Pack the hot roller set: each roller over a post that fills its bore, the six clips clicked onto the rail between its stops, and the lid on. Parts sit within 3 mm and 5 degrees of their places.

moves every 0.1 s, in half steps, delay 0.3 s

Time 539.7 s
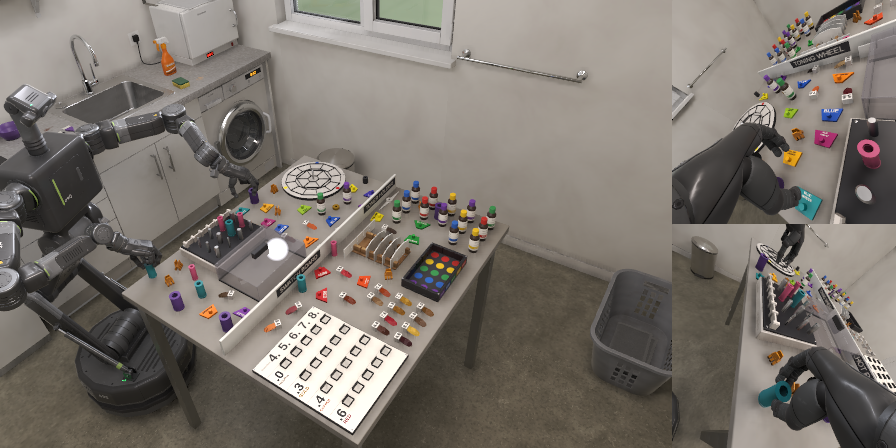C539 R318804582501600500591499542020t515529624i524564625m506564624r490540560l479540555e250755507 L392799672502600500403502477053t515487624i524420625m506419625r490459563l478461558e319744730

R570452564500512500500m500495498l500501498 L503520564500496502500r500501501
R572460566500512500500t501513497i499492498r499501498 L501514546r500501501
R572470566500512500500t502513497 L499506522
R576476568500512498500t502515496i498491498m499494498r500501499
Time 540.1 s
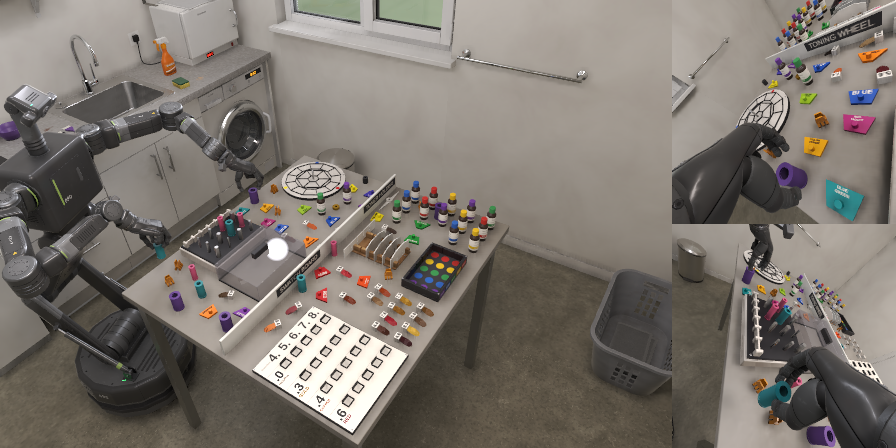C539 R328792592500600500593500536020t515529624i524564625m506564625r490541558l479541552e263752513 L393804688501600500403501474053t515487625i524420625m506419625r490459565l478461559e314746738

R576484568500512498500r500502499 L496496498
R576490566500512498500i498490497 L496496498
R572496562500512498500
R565502559500512498500
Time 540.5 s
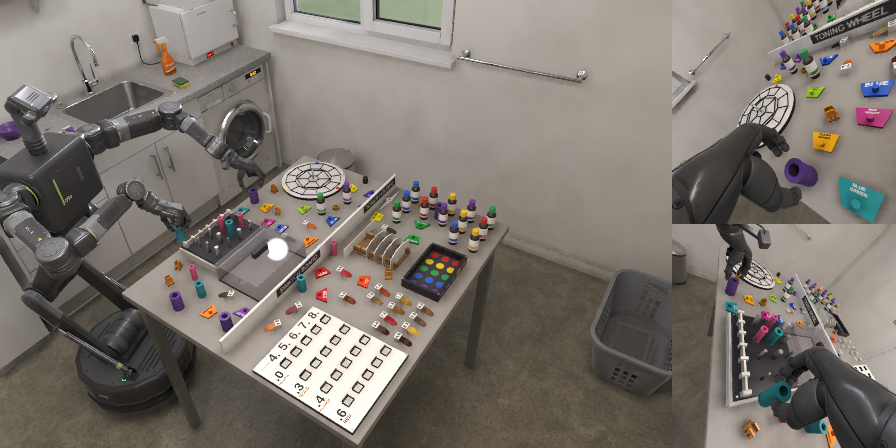C539 R347786608500600500596500527020t515529624i524564626m506563625r490542556l478541551e285748533 L394806693500600500403500474053t515487625i524420625m506419625r490460566l478461559e312747741

R551510545500510498500
R536514530502506498500
R517510513
R504502502
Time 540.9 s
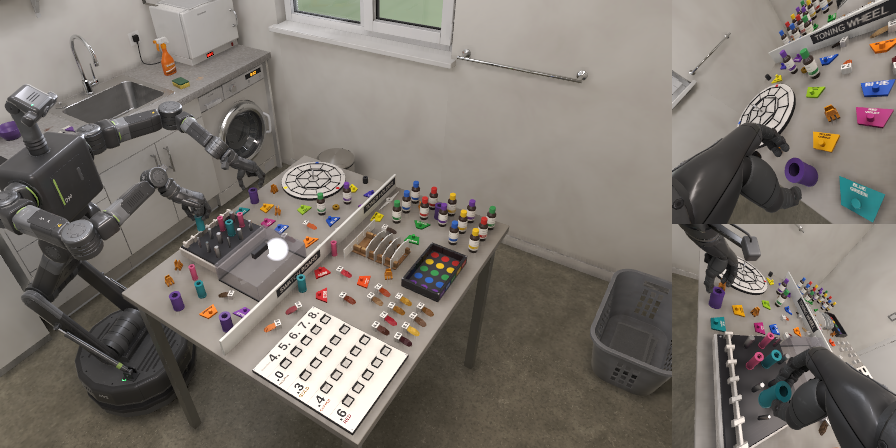C539 R360786620500600499598501520019t515529624i524563626m506563625r490543556l478541551e293747546 L394806693500600500404500474053t515487625i524420625m506419625r490460566l478461559e312747741

hold
hold
hold
hold
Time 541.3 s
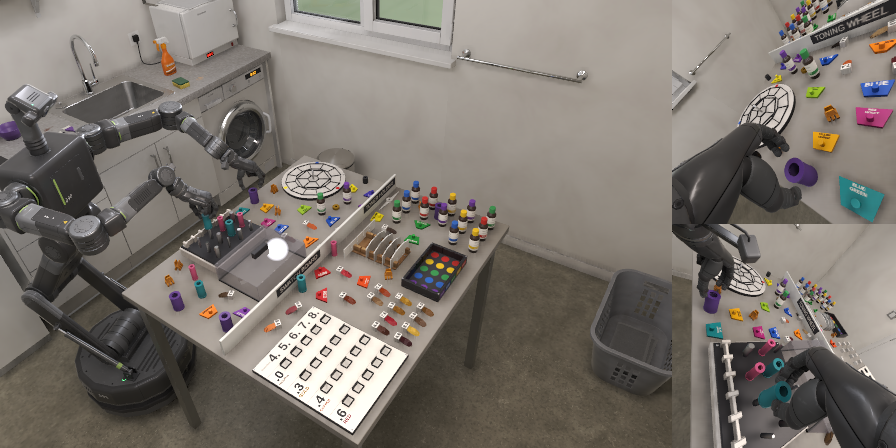C539 R363788623500600500598500518019t515529624i524563626m506563625r490543556l478541551e296748552 L394806693500600500404500474053t515487625i524420625m506419625r490460566l478461559e312747741

hold
R498498496
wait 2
R496496498
hold
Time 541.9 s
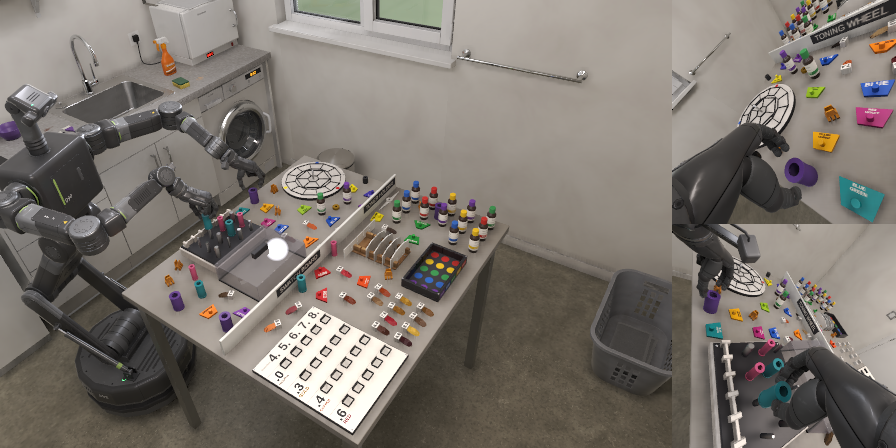C539 R363788623500600500598500518019t515529624i524563626m506563625r490543556l478541551e296748551 L394806693500600500404500474053t515487625i524420625m506419625r490460566l478461559e312747741

hold
R498512498
R498526498502500498500
R498538498
R498540498
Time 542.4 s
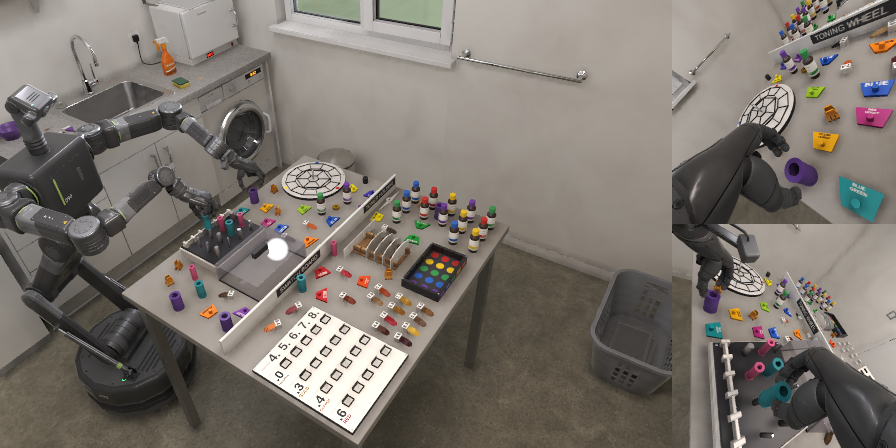C539 R363788623500600500598500518019t515529624i524563626m506563625r490543556l478541551e296748551 L394806693500600500404500474053t515487625i524420625m506419625r490460566l478461559e312747741

R496540498
R498534498
R498522498
R498514498
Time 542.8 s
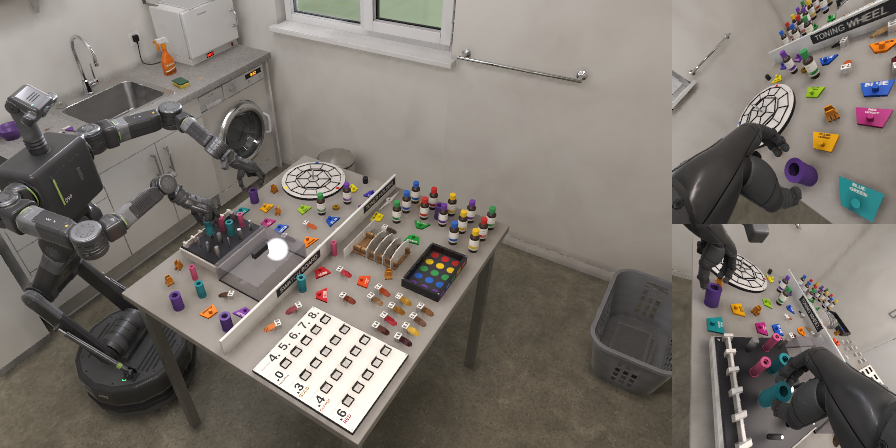C539 R363797623501600501598499518019t515529624i524563626m506563625r490543556l478541551e295752551 L394806693500600500404500474053t515487625i524420625m506419625r490460566l478461559e312747741

hold
hold
hold
R496498500t501512497i499493498m500495498 L500506498t500498500i500503500m500502500
